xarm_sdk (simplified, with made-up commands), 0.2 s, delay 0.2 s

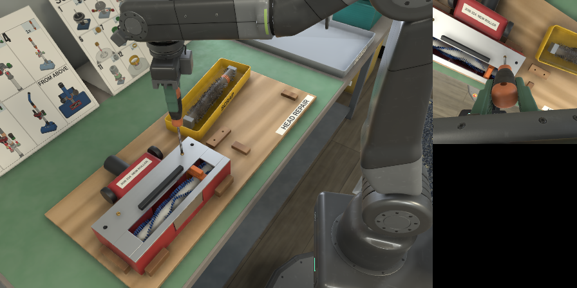R 516 -106 1116, 1 0 -100, 12 -99 0, 31. Base. Camera 306 434 1600, 15 -66 -74, -98 -19 -3
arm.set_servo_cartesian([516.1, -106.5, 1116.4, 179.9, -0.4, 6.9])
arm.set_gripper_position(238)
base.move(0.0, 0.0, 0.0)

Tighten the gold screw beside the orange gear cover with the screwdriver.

arm.set_servo_cartesian([516.1, -107.7, 1121.3, 179.9, 0.1, 45.8])
arm.set_gripper_position(168)
base.move(0.0, 0.2, 0.0)
